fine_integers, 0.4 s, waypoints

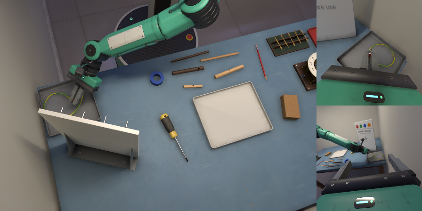R 438 -403 304, 74 65 -18, 66 -75 -4, 110. L 756 -114 76, 75 -22 -62, -28 -96 1, 6. Camera 1024 225 1039, -34 -4 -94, -31 95 7
43849,-40333,30423,-19837,-7061,-16223,11000,75582,-11371,7632,26926,-3831,12978,593

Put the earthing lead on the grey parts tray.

43889,-40301,30429,-19840,-7068,-16234,11000,79067,-10754,4632,27815,-2323,12686,0
